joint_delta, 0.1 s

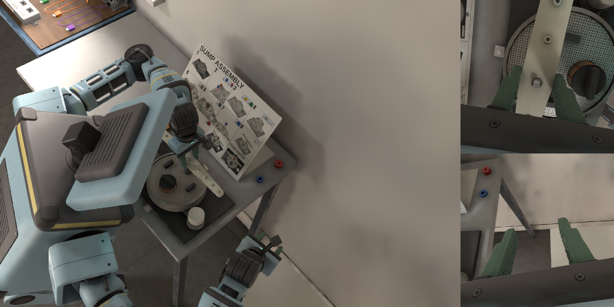R joints 109 76 -61 116 -95 58 12, 562 -325 1037, 67 37 -64, 49 -87 1, 52. L joints 125 26 -77 111 -84 93 17, 444 40 986, 7 -16 -98, -94 -35 -1, 39. Torso joints 356. Base. Camera 143 -669 2271, 29 45 -84, 92 -37 12

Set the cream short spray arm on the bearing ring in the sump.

L495501497503494496501490 B500500500
